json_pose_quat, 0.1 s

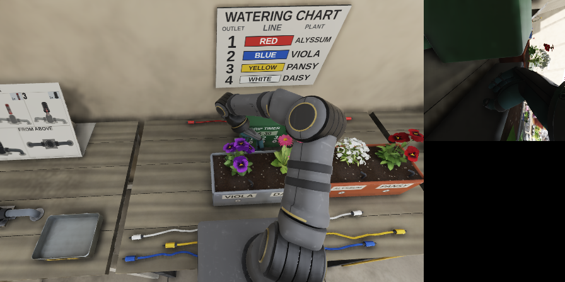R 419 -10 922, -49 7 -87, 1 -100 -9, 24, tips 13 21 104, 20 58 106, 5 58 105. Base. Head -3 53. Camera 14 155 1558, 60 -3 -80, -5 -100 0
{"arm": {"position": [0.419, -0.010, 0.922], "rotation": [0.043, -0.967, -0.017, 0.251], "gripper": 0.024, "thumb": [0.013, 0.021, 0.104], "index": [0.020, 0.058, 0.106], "middle": [0.005, 0.058, 0.105]}, "base": [0.000, 0.000, 0.000], "head": [-0.050, 0.932]}

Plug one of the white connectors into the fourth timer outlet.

{"arm": {"position": [0.401, -0.011, 0.921], "rotation": [0.043, -0.967, -0.016, 0.252], "thumb": [0.013, 0.021, 0.105], "middle": [0.005, 0.057, 0.105]}, "base": [0.000, 0.000, -0.001]}
